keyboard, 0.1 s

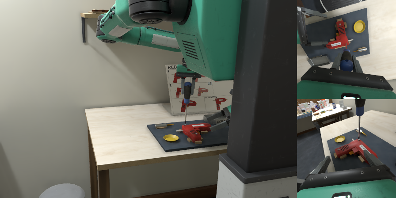R 289 477 1217, -88 47 6, 7 0 100, 110. L 184 351 1290, -2 100 2, -99 -2 14, 32. Base. Camera 562, 0 29 96, 100 -1 0

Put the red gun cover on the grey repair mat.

L> a1 e7 x32
